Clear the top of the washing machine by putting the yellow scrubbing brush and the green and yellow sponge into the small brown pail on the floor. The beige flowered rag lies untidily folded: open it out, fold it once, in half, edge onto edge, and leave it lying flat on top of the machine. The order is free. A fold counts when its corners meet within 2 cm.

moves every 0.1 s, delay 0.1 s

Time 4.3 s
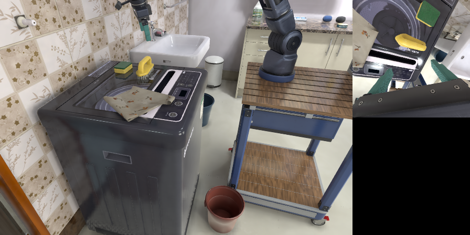C535 R464566516511596524464481591100e572475539

R453529525507471486500
R453528523507472485500
R453528524507472484500
R453529524507473484500
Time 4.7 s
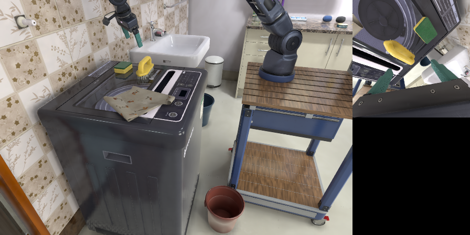C535 R448576524516592536433483572100e555490539

R454530524507473484500
R458532522506476486500
R465535518505479488500
R475537513504485492500
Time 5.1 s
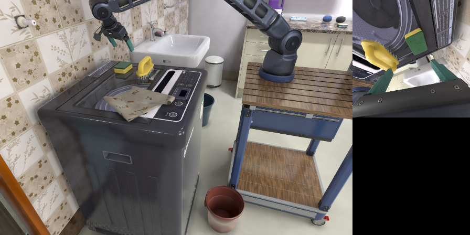C535 R432586532519585548412494546100e539509537

R484537508503490495500
R492532504
R497523501
R499514500
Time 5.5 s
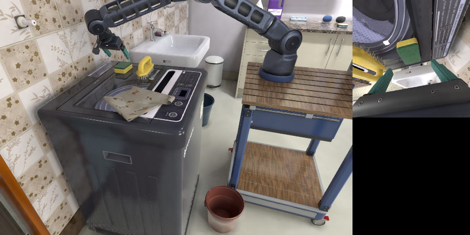C535 R426598536519582554406500533100e532521536

R500506500500500500500
hold
hold
R500501500
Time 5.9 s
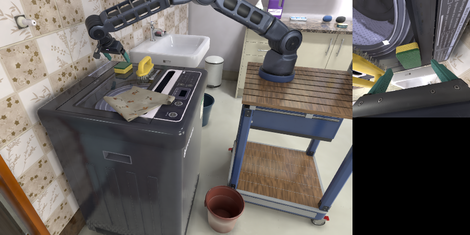C535 R425601536519582554406500533100e531522536

R500503500
R500507500500499500500
R501514501
R501521501500498500500
R502526502500498500500
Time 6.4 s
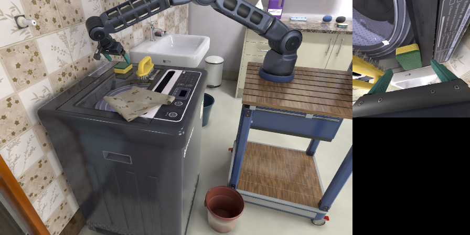C535 R425603536518582554405500532100e531523536

R502526502
R501521501500498500500
R501515501
R500508500
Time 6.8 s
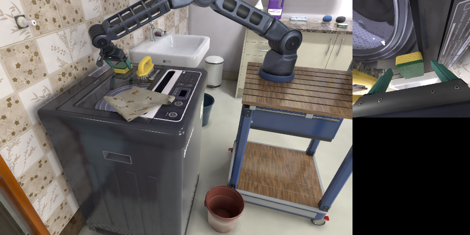C535 R426612536517582555405500530100e530524536

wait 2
R500500500500500500460
R500500500500500500460
R500500500500500500460
hold
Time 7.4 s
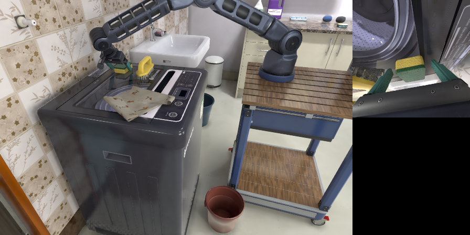C535 R426614537517582555404500530100e530525536

hold
R500499500500500500467
hold
hold
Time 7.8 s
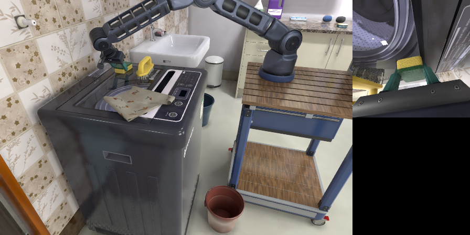C535 R426614537517582555404500530050e530525536

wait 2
R501496500
R501490500
R503478499
R507467497
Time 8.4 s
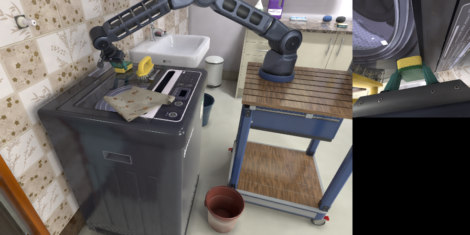C535 R426612537517582555404500530049e530524536

R515454492499500500500
R523444488499501501500
R532437482498501501500
R540437478
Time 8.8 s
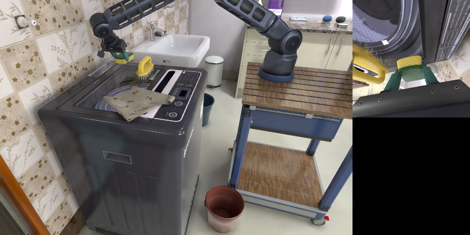C535 R431597534517582554405500530049e535515536

R548444473498501501500
R555455470498501501500
R561471466497502502500
R567484464496502502500
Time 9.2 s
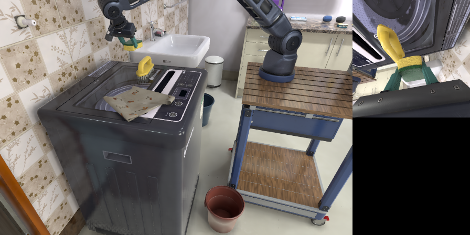C535 R447579525516584552405499531049e549497535

R572493460496502502500
R574497459495502502500
R575499459495503502500
R575500459495503502500
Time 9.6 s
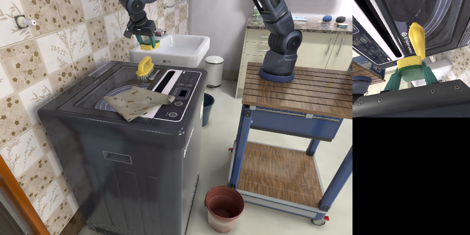C535 R471576511514587548406497533049e565481534

R575500459496503502500
R575500458496502502500
R574500459496502502500
R574500458495502502500
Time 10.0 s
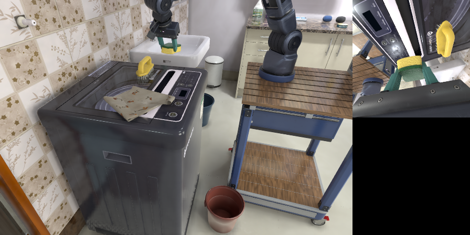C535 R496576497513589543407496536049e581471534

R574500458495502502500
R575500458495502502500
R575500459495502502500
R574501460495503501500
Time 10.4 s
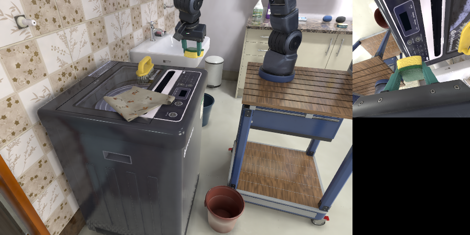C535 R521577483511592538408495538049e595463533

R570507461495503501500
R565515464496503502500
R557530467496502502500
R548544473496502502500
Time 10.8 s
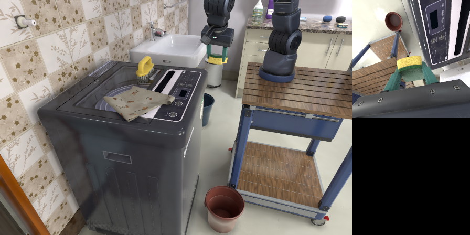C535 R544580470510594533409495541049e606459533

R539560477495502502500
R533571481495502502500
R530577482495502502500
R528578483495502502500
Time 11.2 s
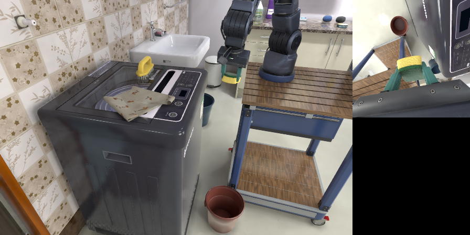C535 R557600461508596528410494543049e604461527

R528578483495502502500
R526578484495502502500
R523580486495502502500e476531454
R518580489495503502500e476535451
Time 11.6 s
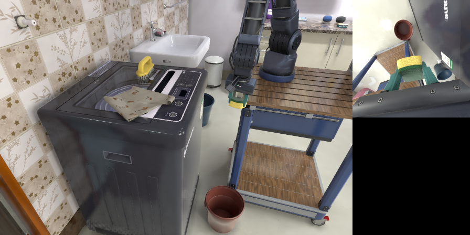C535 R566626456506597523411495546049e595469515

R512582492495503502500e476540450
R507583495495503502500
R503584497495502502500
R501584498495502502500
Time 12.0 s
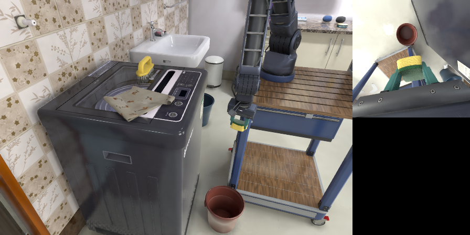C535 R570654453505598518413495549049e587482498

R500584498495502502500
R500584498495502502500
R500584498495502502500
R499584499495502502500
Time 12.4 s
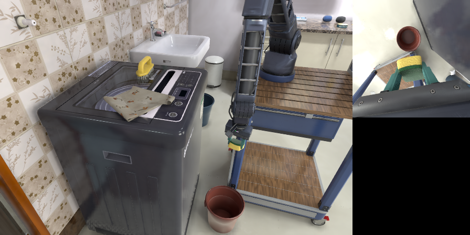C535 R570683452503599513414496551049e579501480

R499585499495502502500
R499585499495502502500
R499584498495502502500
R499584498495502502500
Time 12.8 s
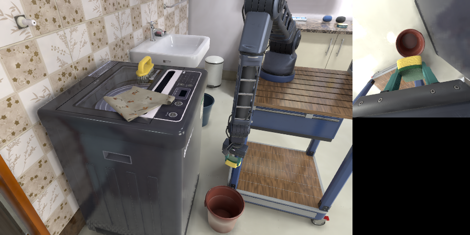C535 R570711452501600507415497553049e576525463

R500584499495502502500
R500585499495503502500
R500584498495503503500
R499584498495503503500
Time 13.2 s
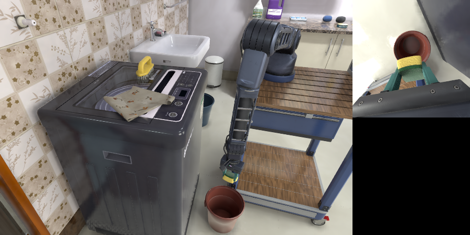C535 R570740451500600502417499556049e576552451

R499583499495502502500
R500582499495502502500
R499577499496502502500
R500571499496501502500e509573498
